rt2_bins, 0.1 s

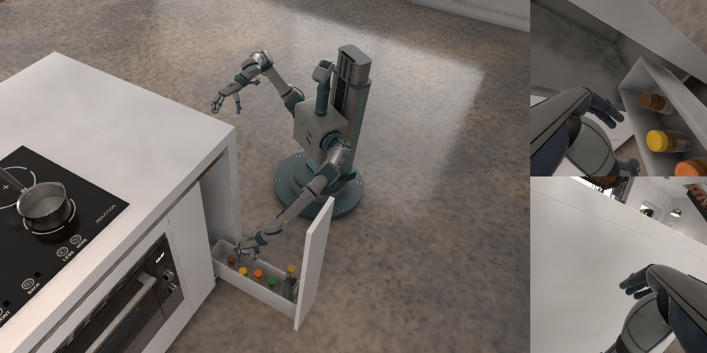R 544 -41 764, 32 32 -89, 95 -6 32, 93, tips 15 -10 122, 21 103 119, 4 105 123, -13 105 119, -28 101 98. L 694 421 316, 30 26 -92, -64 77 1, 54, tips 15 -13 122, 23 -82 123, 6 -82 123, -8 -31 78, -18 -32 70. Camera 1124 1374 2006, -32 -59 -74, -88 48 1

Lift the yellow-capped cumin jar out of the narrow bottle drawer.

0 128 128 128 128 128 128 0 128 128 128 128 128 128 128 128 128 128 128 128 128 128 128 128 128 128 128 128 128 107 128 128 128 128 128 128 128 128 128 128 128 128 128 128 128
